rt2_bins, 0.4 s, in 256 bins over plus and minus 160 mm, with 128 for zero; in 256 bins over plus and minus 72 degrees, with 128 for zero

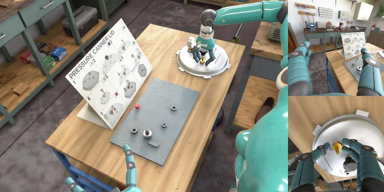R 434 -483 908, 0 -1 -100, 96 -29 0, 29, tips 0 -24 145, 12 23 147, -12 23 146. L 451 288 1182, 88 -47 -7, -47 -88 2, 126, tips 0 75 145, 12 -74 147, -12 -74 147. Base. Camera 211 446 1709, 35 -56 -75, -88 -47 -7

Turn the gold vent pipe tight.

0 128 127 128 128 129 133 205 128 131 128 128 125 128 128 125 128 128 128 128 128 128 128 0 128 128 128 128 128 128 128 128 128 128 128 128
